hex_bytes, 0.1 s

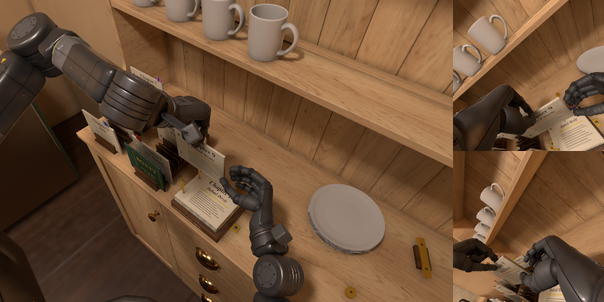R 25 515 369, -78 0 63, 63 0 78, 20, tips 15 29 124, 21 64 125, 4 64 125, -12 65 122, -28 66 109. L -48 459 425, 6 99 9, -59 11 -80, 0, tips 16 -40 125, 17 -54 126, 7 -45 63, -10 -43 56, -22 -42 51. Base. Camera 726, 2 76 65, 100 -3 0

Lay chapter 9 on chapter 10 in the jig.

8008048588028037E4CE08008168048008008008007F38008007EF8008007F08007FC7FE801800800800FFF800800800800800800800800800800800800800800800800800800
